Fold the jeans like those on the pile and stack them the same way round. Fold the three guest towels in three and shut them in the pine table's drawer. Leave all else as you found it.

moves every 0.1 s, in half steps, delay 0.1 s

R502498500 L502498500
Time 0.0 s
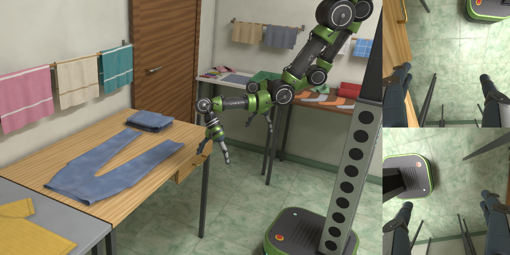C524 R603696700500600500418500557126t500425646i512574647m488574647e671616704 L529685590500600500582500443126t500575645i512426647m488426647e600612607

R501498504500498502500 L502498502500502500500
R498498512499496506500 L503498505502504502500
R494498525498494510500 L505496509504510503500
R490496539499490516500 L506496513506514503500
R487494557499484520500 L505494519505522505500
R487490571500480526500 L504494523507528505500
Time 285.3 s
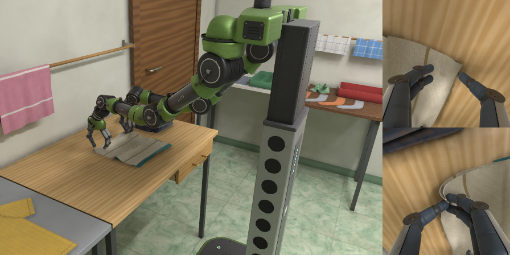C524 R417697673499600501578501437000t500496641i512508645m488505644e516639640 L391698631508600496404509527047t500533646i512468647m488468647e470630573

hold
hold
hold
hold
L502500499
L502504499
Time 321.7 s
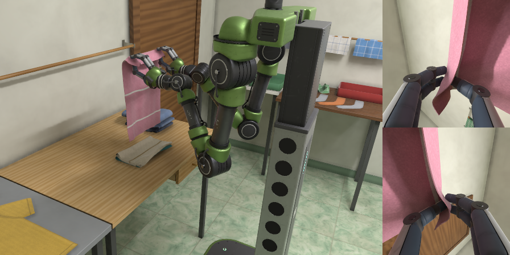C524 R463582651429443541549418472000t500496642i512506644m488506644e571661622 L439582606425443534448582523000t500504640i512493643m488493644e526661534

hold
hold
hold
hold
hold
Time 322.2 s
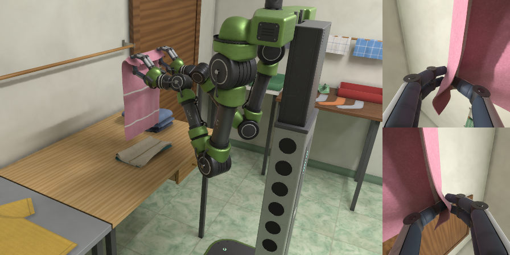C524 R463582651429443541549418472000t500496642i512506644m488506644e571661622 L439582605425443534448582523000t500504640i512493643m488493644e526661534

hold
hold
hold
hold
hold
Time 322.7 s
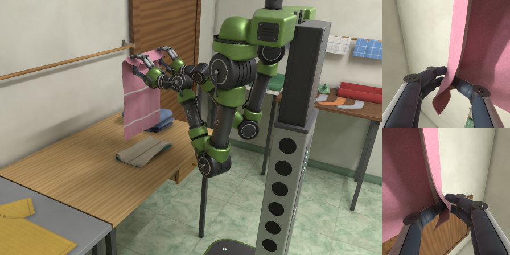C524 R463582651429443541549418472000t500496642i512506644m488506644e571661622 L439582605425443534448582523000t500504640i512493643m488493644e526661534

hold
hold
hold
hold
hold
hold
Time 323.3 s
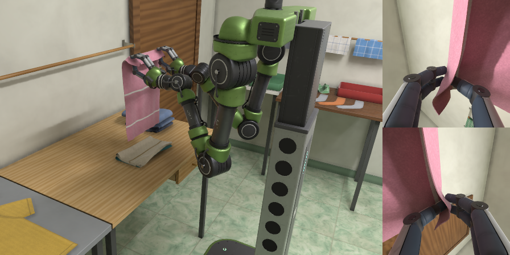C524 R463582651429443541549418472000t500496642i512506644m488506644e571661622 L439582606425443534448582523000t500504640i512493643m488493644e526661534

hold
hold
hold
hold
hold
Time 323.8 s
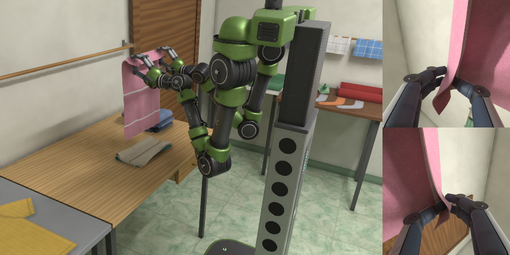C524 R463582651429443541549418472000t500496642i512506644m488506644e571661622 L439582606425443534448582523000t500504640i512493643m488493644e526661534

hold
R504502500 L503500496
R506504499 L506502495
R510508497 L510506493
R512510494 L516510492
R518514491501500502500 L519514488501500502500
R522516491 L522516486
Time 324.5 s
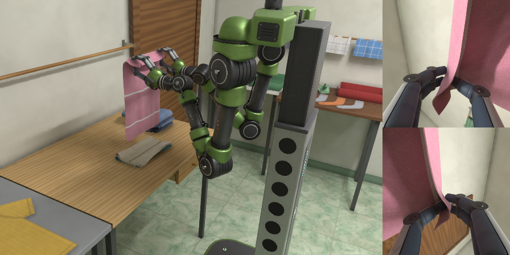C524 R464583650429443541549418472000t500496642i512506644m488506644e573662622 L441583605425444534448583523000t500504640i512493643m488493644e527662533

R526522489 L526520485
R529526487501500502500 L529524483501500502500
R532530484 L533530481
R537532484502500504500 L537534479502500504500
R538536483 L538536478
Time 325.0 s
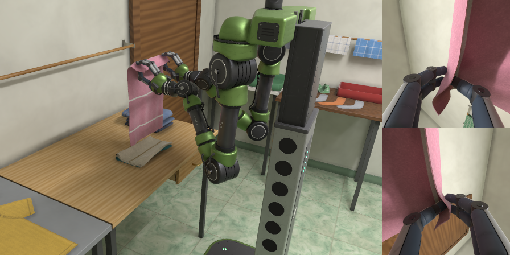C524 R469588647429443541550418471000t500496642i512506644m488506644e581662622 L446588602426443534448582524000t500504640i512493643m488493644e532662526

R540540482 L539538480502498504500
R537542481502502504500 L539540480502498504500
R536542482503502505500 L537542479503500505500
R534540483 L533540481503500505500
R531538486505500504500 L531538482
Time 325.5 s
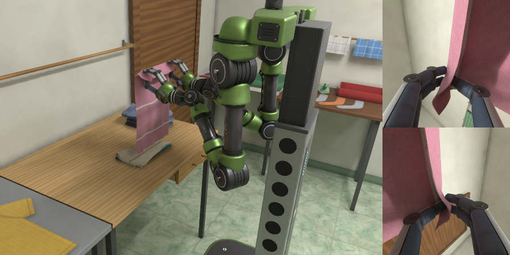C524 R477595644431441541551420470000t500496642i512506644m488506644e595662624 L454596598427441534446581524000t500504640i512493643m488493644e540661513

R528534488 L529534485502500504500
R524530490 L525532487502500504500
R520526490502500504500 L520526490
R516522492 L514522493502500504500
R512518494 L510516493
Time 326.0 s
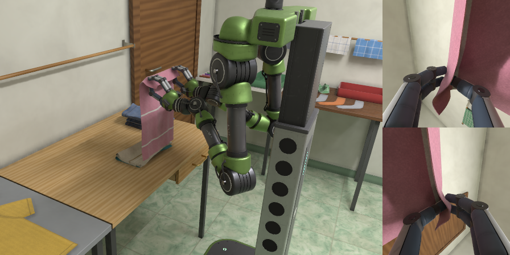C524 R481602641432439540553421469000t500496642i512506644m488506644e605660626 L459602595428439533444579525000t500504641i512493643m488493644e544659504

R510514497 L506514495
R503514501 L501514497
R497514504 L496516502
R488518508 L488518506
R481522512499500498500 L479522508501500497500
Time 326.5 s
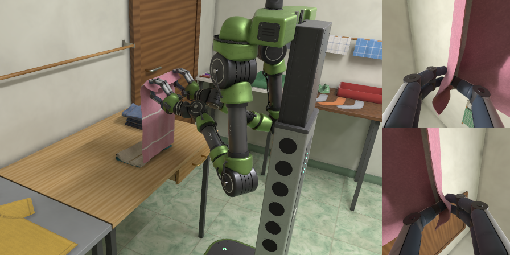C524 R482605641432438539553421469000t500496642i512506644m488506644e608659627 L459605595429438533444578526000t500504641i512493643m488493644e545659501

R473526514 L472526512500500496500
R466532517497500495500 L468530516497500495500
R462536522496500493500 L461536520496500493500
R455542525495500489500 L454542524495498489500
R449548528493500486500 L448550526493498486500
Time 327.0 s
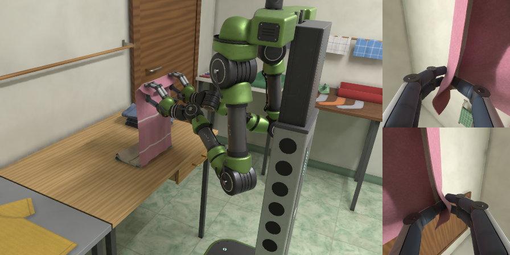C524 R476610644430441540551419470000t500496642i512506644m488506644e605660625 L453610598427441534446580525000t500504640i512493643m488493644e544660505

R444556531491502482500 L442556527491500482500
R440564533487502480500 L438562529491500478500
R437568534486500478500 L435566531490500476500
R430570535486500476500 L432570534489500474500
R430574538484500472500 L429574536487500471500i500514493
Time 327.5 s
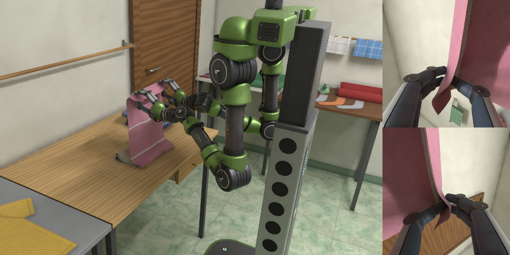C524 R464622650424453544541412476000t500496642i512506644m488506644e597661623 L442622604420453536457588520000t500504640i512493644m488493644e541661513

R428574539483500471500 L425574538486500469500
R426576540482500469500i500484492 L425576538485500467500
R426576540482500469500m500484492 L424576536485500467500t500484491
R426576540481500467500 L424574536485500465500
R426574540481500467500 L424574536485500465500
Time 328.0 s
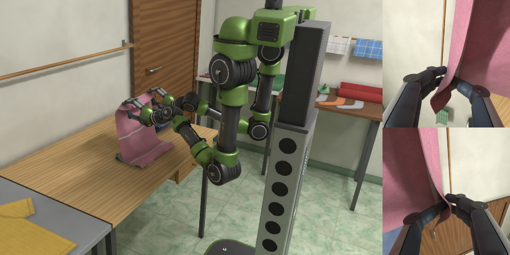C524 R450637658417474549523404487000t500496642i512506644m488506644e583662622 L427637612412474540476596511000t500504640i512493644m488493644e534662524

R426572540481500467500 L425572538485500465500i500515493
R426570540481500467500 L425572538485500465500
R428570539481500467500 L427570537485500465500
R428568539482500469500 L426568535485500467500t500484491m500516492
R428566539483500471500 L426566535485500470500
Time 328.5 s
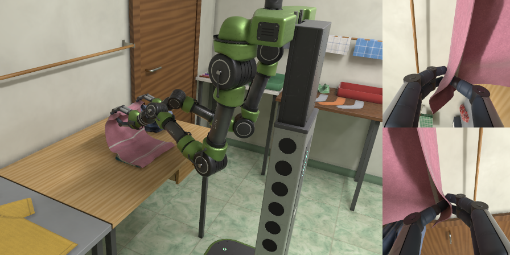C524 R435652665414499550501400500000t500496642i512506644m488506644e567661625 L412652620409499542499600501000t500503640i512493644m488493644e522661536

R431564540483500471500 L428564534485500470500
R432560539484500472500 L430560534485500471500
R436556537485500474500 L433556532488500472500
R439554535487500475500 L437552530489498474500
R442550532489500479500 L438550529490498476500
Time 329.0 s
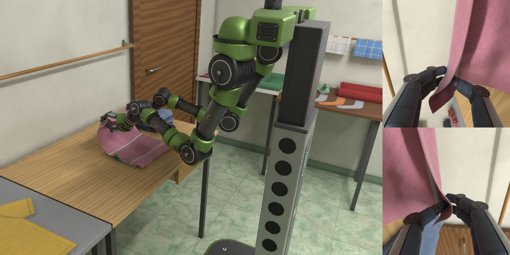C524 R421665673415520549483402510000t500496642i512507644m488506644e550656629 L398665627411520541518598492000t500503640i512493644m488493644e508656547

R444546531490500480500 L442546527490500480500
R446542530489502483500 L444542526491500482500
R450538530490502485500 L447538525493500486500
R455532527492500488500 L451532523495500487500
R461526524495500489500 L458526519496500488500
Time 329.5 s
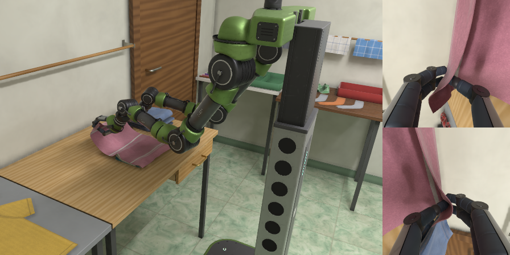C524 R409675678419534547471406517000t500496642i512507644m488506644e535648634 L387675633414533539530594486000t500503640i512493644m488492644e496648556

R468520521495500491500 L465520515495500491500
R472514516495500491500 L471514510495500491500
R481510512 L479508506
R488504508497500495500 L487504505497498495500
R496502505 L492502502
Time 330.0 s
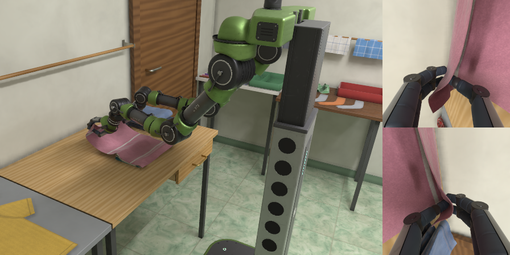C524 R403679682421540546466408520000t500496642i512507644m488506644e526641637 L380679636417540538536592484000t500503640i512493644m488492644e488642562

hold
R501500502
hold
hold
hold
R497500504 L496500500500500500500
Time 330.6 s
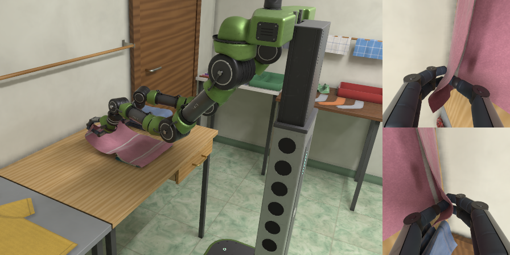C524 R402679682421541546465409520000t500496642i512507644m488506644e524640638 L380679636417541538537591483000t500503640i512493644m488492644e487640563

R493500508 L489502501
R488500511 L486502503499500498500
R488500511499500498500 L486502503
R496500506 L496500500498500496500
R509498500497502495500 L506498495498500496500
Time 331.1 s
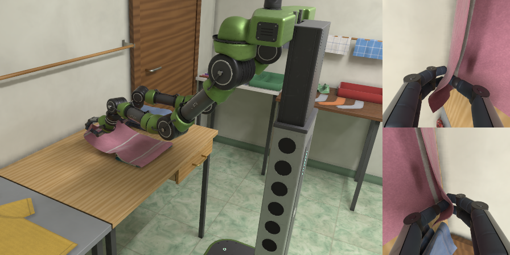C524 R400680683421541546464409521000t500496642i512507644m488506644e522638639 L378680637417542538538591483000t500503640i512493644m488492644e485638564

R525494492496502493500 L521496485496500493500
R538492483495500491500 L534494478495498491500
R549494477494500488500 L545494473494498488500
R556496474491500487500 L551496472493500486500
R558498473489500483500 L554498470491500482500
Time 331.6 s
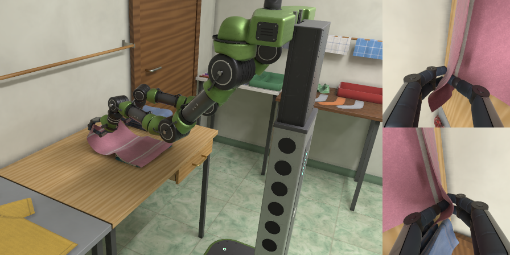C524 R406679681424547544459412524000t500496642i512507644m488506644e524640638 L383679635420547537543588480000t500503640i512493644m488493644e487640563

R558502473487500480500 L553502468489500479500
R556506474488500477500 L553506468490498476500
R556514474487502475500 L553512468489498474500
R556518474487502475500 L553518468487498475500
R554522475486500478500 L552522469488500477500
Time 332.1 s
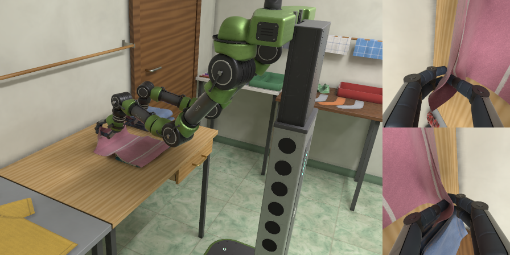C524 R416681675432561540447421531000t500496642i512507644m488506644e529643637 L394681629428561533556579475000t500503640i512494644m488493644e490643560

R553526475486500478500 L550528470488500477500
R551530476486500478500 L548530471488500477500
R547534478488500477500 L545534475488500477500
R545538479489500479500 L542538476489500479500
R540542482490500480500 L536542477490498480500
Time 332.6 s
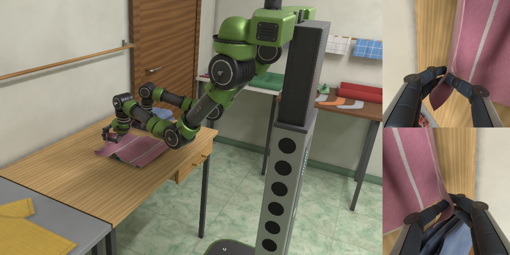C524 R426687670442574533436433537000t500496642i512507645m488506644e531645636 L403687624439574528567567469000t500503640i512493644m488493644e492645559

R535542485492502484500 L532542479492498484500
R526534489494502488500 L525534483494498488500
R519526493495502491500m500484492 L516526487495500491500
R511512499497500495500t500511494i500489495m500489495 L507514492t500491496i500510496m500511496
R504502503t500498501i500500499m500500499 L500502496t500504502i500499500m500499500
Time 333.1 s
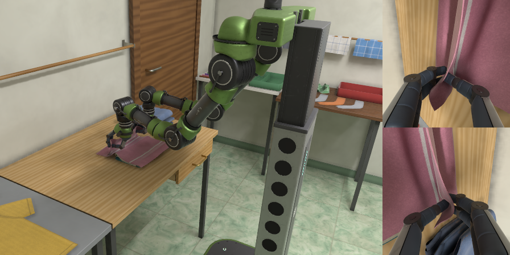C524 R432694667449581530430441541000t500497642i512507645m488507644e531645636 L409694621446581524573559466000t500502640i512493644m488493644e492646558

R500494504t500487504i500509502m500509502 L497494499t500514505i500491502m500492502
R501492502t500487504i500508502 L498492496t500515505i500491502m500491501
R505490497t500484503i500512502m500513502 L504492495t500516504i500488502m500488502
R511490495t500493501i500505501m500506501 L511490495t500507502i500494501m500494501
R516490492t500493500i500507500m500507500 L514490493t500506500i500493500m500494500
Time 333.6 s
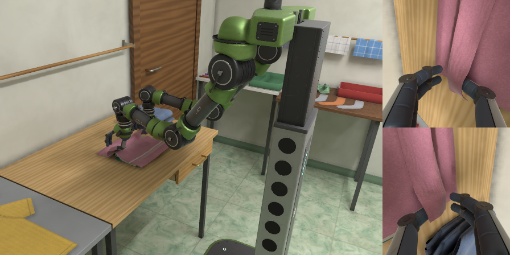C524 R432693668450581529430442541019t500481646i512517647m488517646e531645636 L408693621447581524574558466019t500519646i512483646m488482647e492645559

R518490491t500497500i500504500m500503500 L518490491i500496500
R521492489t500495500i500505500m500505500 L521492489t500505500i500495500m500495500
R523492488t500497500 L523490488t500503500
R525492487 L525492487
R529494485 L528494484
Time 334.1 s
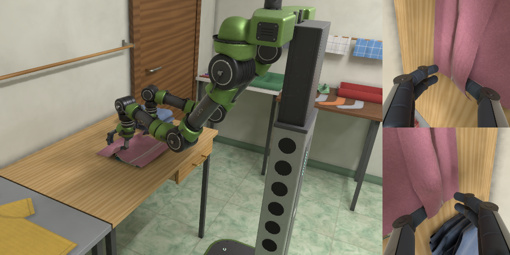C524 R435692666450581529430442541031t500475646i512523647m488523646e534647635 L412692619447581524574558466031t500525646i512477647m488477647e494647557

R530494485 L529494483
R532494484t500496500i500504500m500504500 L532494484t500504500i500496500m500496500
R530488485501500502500t500493500i500507500m500507500 L530488485501500502500t500507500i500493500m500493500
R527478486502500504500t500494500m500506500 L527478486502500504500i500494500m500494500
R523462488505500509500 L523464488505500509500
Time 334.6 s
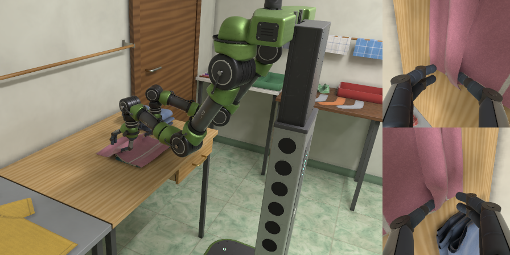C524 R441690663449581530430441541040t500470646i512528647m488528647e539650633 L418690616447581524574559466041t500529646i512472647m488472647e499650554

R518450491506500512500 L518450491506500512500
R511440495511500517500 L511440495509500518500
R505436497513500520500 L504436498511500521500
R498438501513500520500 L498438501509500522500
R495446503512500519500 L495446503508500521500
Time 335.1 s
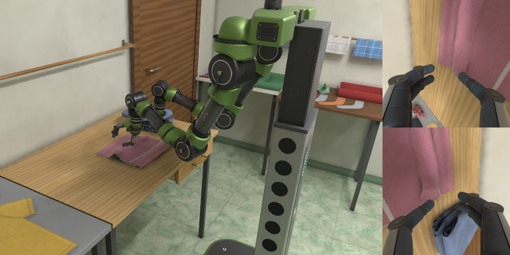C524 R443680662441574534436432537045t500468646i512530647m488530647e545653631 L420680615439574528567568470045t500532646i512470647m488470647e504653550

R493462504507500514500 L495462503505500515500
R496478502505500509500 L496478502505500509500
hold
hold
L502498499
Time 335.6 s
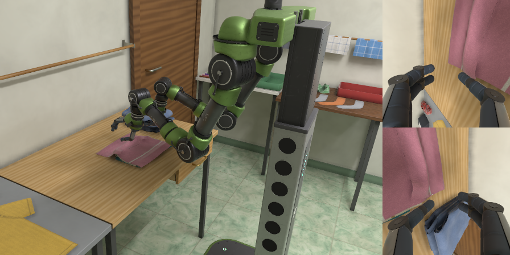C524 R442674662436567537442426534045t500468646i512530647m488530647e546654630 L419674616433567531561574472045t500532646i512470647m488470647e505654550

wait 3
L502500499
L501502502
hold
hold
L502498499
hold
hold
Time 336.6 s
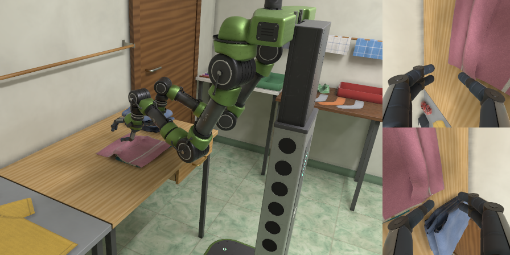C524 R442674662436567537442426534045t500468646i512530647m488530647e546654630 L418674616433567531561574472045t500532646i512470647m488470647e505654550

R500498500500498500500t500499500i500501500m500501500 L500498500500502500500t500501500i500499500m500499500
R496496502503494501500 L496496502499506503500
R493494504503490501500 L493494504499510503500
R492492506504486503500 L490494503500514504500
R490490507505482502500 L488492504498518505500
R487488509505478502500 L485490505498522505500
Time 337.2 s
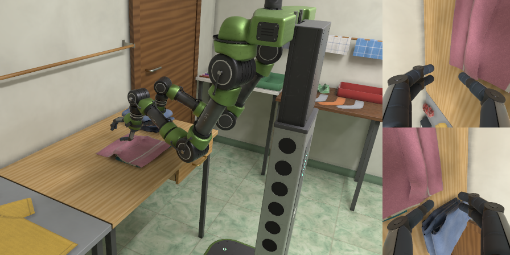C524 R441673663434567535441425530046t500468646i512531647m488531647e546654631 L417674617433567533559574469047t500533646i512469647m488469647e505654550

R484486508508472503500 L483488506497528508500
R481486512508468503500 L479488508497532508500
R481484512511464504500 L479488508496536511500
R480482513513460503500 L478486509495540512500
R480482513514458502500 L478486509493542513500
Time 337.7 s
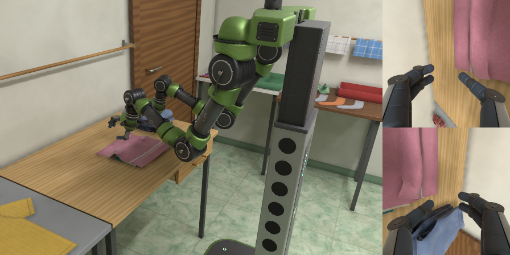C524 R437671665427564525437423515046t500468646i512531647m488531647e545653633 L414672618438564545548577458047t500533646i512469647m488469647e503653550

R481484512514456502500 L479486508493544513500
R481484512516454501500 L479488508493546513500
R483484511516454501500 L481490507491546513500
R485486510516454501500 L484490508491546513500
R488488508518454500500 L487490505489546514500
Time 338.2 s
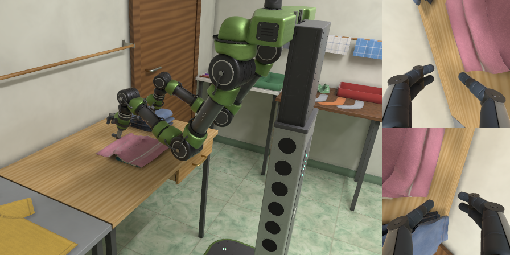C524 R433668667422562508438423488046t500468646i512531647m488531647e542652636 L409670621448562559526577442047t500533646i512469647m488469647e499652550

R489490505518454500500 L489492505489546514500
R489490505518456500500 L491494505489546514500
R491494505518456500500 L491496505489544514500
R493496504520456499500 L493496504488544515500
R494498501520454499500 L493500504488544515500
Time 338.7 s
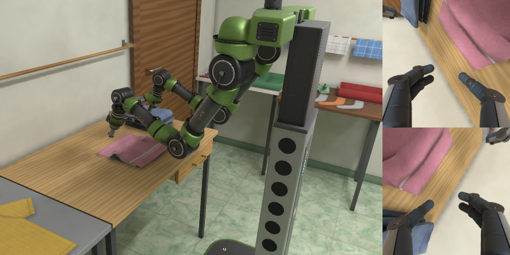C524 R430666668422562491446426460046t500468646i512531647m488531647e540650638 L407669622463562569499574433047t500533646i512469647m488469647e495650550

R494498501521456496500 L496500505488546515500
R496502502521456496500 L496502502486544516500
R498504501521456496500 L498504501485544514500
R498506501521456496500 L498506501485544514500
R497506499521456496500 L499508503483544515500
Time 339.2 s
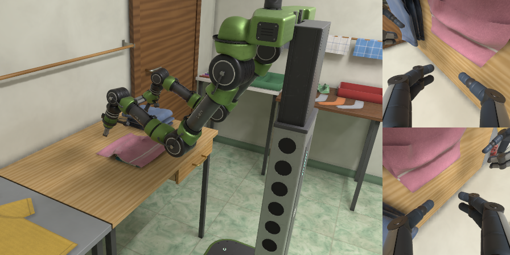C524 R429667668429566476461434436046t500468646i512531647m488531647e538648640 L406669623478566572470566431047t500533646i512469647m488469647e493649551

R497508499522456495500 L499510503483544515500
R498510496522456495500 L499510503483542515500
R499514498524458494500 L501512502483542515500
R498514496524458494500 L501512502483542515500
R498516496524458494500 L501514502481542516500
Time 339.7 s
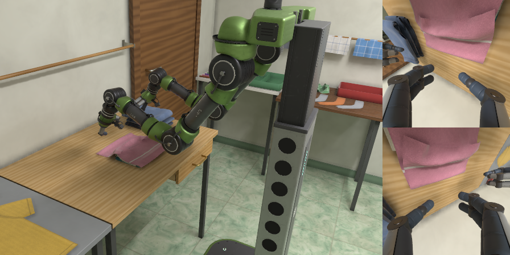C524 R428669668440573466481446418046t500468646i512531647m488531647e535646642 L406672624493573568444554437047t500533646i512469647m488469647e490647552

R499516498523458493500 L501514502481542516500
R499518498523458493500 L501516502480542517500
R499518498523458493500 L501518502479542515500
R497520499525460492500 L499518503479542515500
R497520499526460494500 L499518503479540515500
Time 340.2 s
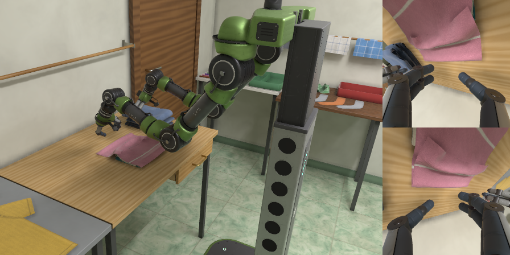C524 R428673667454581463505461408046t500468646i512531647m488531647e532645642 L406675624503581559422539451047t500533646i512469647m488469647e488645554

R497522499526460494500 L497516504480540517500
R497522499527460491500 L497518504480540517500
R496522500527460491500 L496518502477540516500
R494520501527460491500 L496520502477540516500
R493520504527460491500 L493518504477540516500
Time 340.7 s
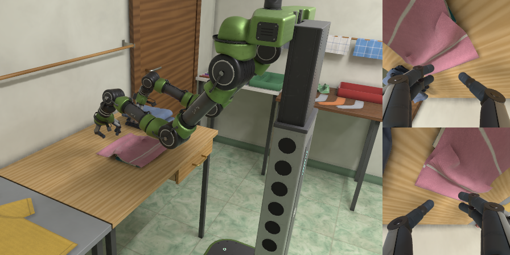C524 R427678667469589468529477407046t500468646i512531647m488531647e530643641 L405679625509589544407524471047t500533646i512469647m488469647e487643557

R493520504527460491500 L493518504477540516500
R493522504529460490500 L491516505475538517500
R491522505529462490500 L491516505475538517500
R489518505529464490500 L489514505475536517500
R489516505527466491500 L489514505477536516500
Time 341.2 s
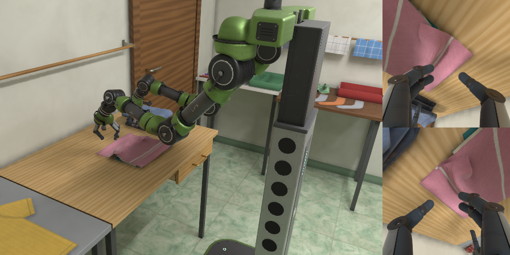C524 R426683669483596478553490416046t500468646i512531647m488531647e526641640 L403683625508596526401510494047t500533646i512469647m488469647e485641560

R489516505524468490500 L489512505479532515500
R491514505522470491500 L491510505480530514500
R492510506521474492500 L490506503481526512500
R494508505519478493500 L490504503483522511500
R493506504515482495500 L492504502487518509500
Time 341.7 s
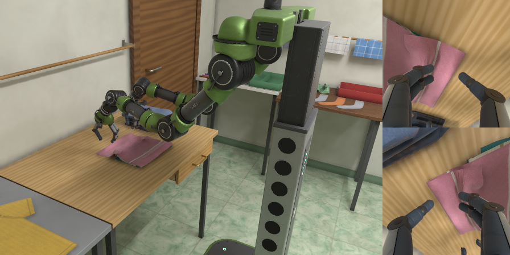C524 R424686670493599492570499428047t500468646i512531647m488531647e523638639 L401686626502599510401501516047t500533646i512469647m488469647e485638563

R495504503513484495500 L495502503490514507500
R496502502510488497500 L496502502492512506500
R496502502505490497500 L496502502493508504500
R495510503503494496500 L495508503496506500500
R493518504499498494500 L493516504495502496500
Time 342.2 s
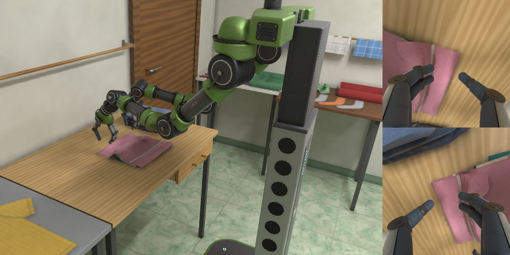C524 R422687671497600500577502436047t500468646i512531647m488531647e522637638 L399687626498600502403498526047t500533646i512469647m488469647e484637565

R491530505496500493500 L491528505496502493500
R489536505495500489500 L488538504495500489500
R489542505495500489500 L488542504495500489500
R494544505495500491500 L493544504495500489500
R497540504496500493500 L496540502495500491500
